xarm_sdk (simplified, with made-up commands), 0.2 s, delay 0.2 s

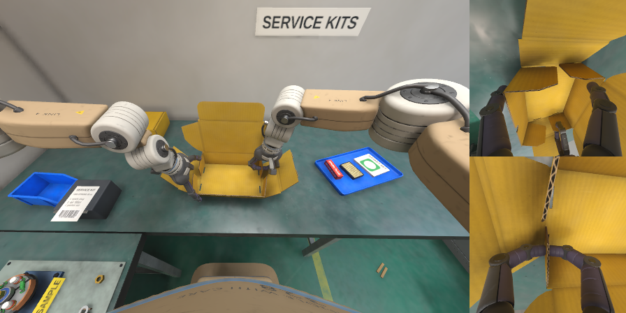R 476 -101 836, 14 8 -99, 0 100 8, 0, tips 0 -9 129, 0 6 129. L 415 129 870, 33 -25 -91, 94 9 32, 126, tips 0 74 146, 0 -75 146. Base. Head 0 48. Camera 103 1 1333, 67 0 -75, 0 -100 0
right.set_servo_cartesian([475.7, -101.0, 836.4, 175.2, 8.1, 179.1])
right.set_gripper_position(0)
right.move_thumb(0.0, -8.9, 128.6)
right.move_index(0.0, 6.0, 128.6)
left.set_servo_cartesian([414.5, 129.1, 870.3, 160.5, 15.5, 90.2])
left.set_gripper_position(850)
left.move_thumb(0.0, 74.2, 146.0)
left.move_index(0.0, -74.7, 146.2)
base.move(0.0, 0.0, 0.0)
head.move(0.1, 48.1)

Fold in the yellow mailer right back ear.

right.set_servo_cartesian([475.9, -101.5, 833.9, 175.0, 7.9, 178.8])
right.move_thumb(0.0, 1.9, 120.0)
right.move_index(0.0, -9.1, 120.5)
left.set_servo_cartesian([420.8, 128.3, 859.8, 164.7, 15.6, 91.8])
left.move_thumb(0.0, 75.1, 146.0)
left.move_index(0.0, -73.8, 147.1)
